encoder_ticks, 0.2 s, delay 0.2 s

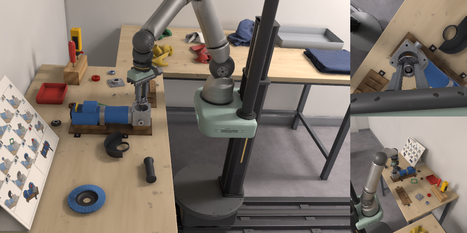R joints 6 20 53 106 -18 62 -81, 404 279 143, 0 1 -100, 71 71 0, 23. Torso joints 452. Camera 419 1464 847, -11 -83 -55, -99 7 8
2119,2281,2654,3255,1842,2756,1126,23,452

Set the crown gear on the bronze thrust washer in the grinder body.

2108,2297,2643,3274,1826,2727,1139,0,452
